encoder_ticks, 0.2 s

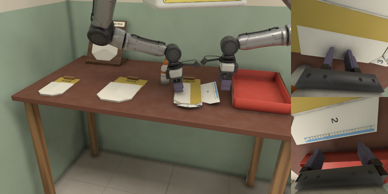R joints -15 54 -53 131 15 -77 -1, 132 -243 57, 0 0 -100, 92 -40 0, 94. L joints 43 12 -111 101 40 -64 -9, 213 -57 19, -8 -20 -98, -92 40 0, 32. Torso joints 512. Base. Camera -850 379 516, 87 -22 -43, -25 -97 0
1873,2658,1442,3533,2218,1168,2034,94,2542,2180,788,3192,2498,1323,1943,32,512,0,0,2048

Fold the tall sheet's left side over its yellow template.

1872,2659,1442,3534,2219,1167,2034,94,2538,2181,786,3183,2495,1331,1939,13,512,0,0,2048
